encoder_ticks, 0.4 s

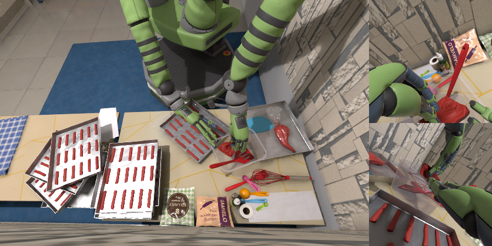R joints -51 94 0 70 -47 -28 15, 396 482 366, 3 39 -92, 8 92 39, 31, tips 62 122 85, 27 162 112, 4 174 119. L joints 77 30 25 129 33 -38 -39, 358 635 450, 0 -1 -100, -46 -89 1, 5, tips 15 -32 146, 23 -52 144, 6 -51 144. Torso joints 147. Camera 648 750 1117, -28 -41 -87, -72 69 -9
1465,3120,2043,2849,1514,1727,2221,31,62,122,85,27,162,112,4,174,119,2922,2392,2338,3515,2422,1611,1604,5,15,-32,146,23,-52,144,6,-51,144,147

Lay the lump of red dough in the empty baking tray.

1465,3121,2045,2847,1509,1735,2225,33,62,122,85,27,162,113,4,180,109,2923,2338,2333,3527,2456,1639,1604,0,15,-37,146,22,-49,143,6,-48,143,147
